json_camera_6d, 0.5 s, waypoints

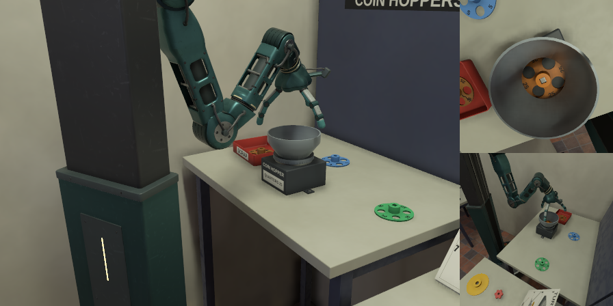R 188 -96 1260, 15 90 41, -47 43 -77, 148, tips 0 -103 140, 89 51 140, -89 52 140. Base. Camera 534, -3 -94 -34
{"arm": {"position": [0.188, -0.096, 1.260], "rotation": [0.870, 0.078, -0.487, -0.470, 0.431, -0.770], "gripper": 0.148, "thumb": [0.000, -0.103, 0.140], "index": [0.089, 0.051, 0.140], "middle": [-0.089, 0.052, 0.140]}, "base": [0.000, 0.000, 0.000]}

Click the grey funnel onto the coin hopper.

{"arm": {"position": [0.196, -0.139, 1.253], "rotation": [0.845, -0.006, -0.535, -0.418, 0.617, -0.667], "gripper": 0.148, "thumb": [0.000, -0.103, 0.140], "index": [0.090, 0.051, 0.140], "middle": [-0.089, 0.052, 0.140]}, "base": [0.000, 0.000, 0.000]}
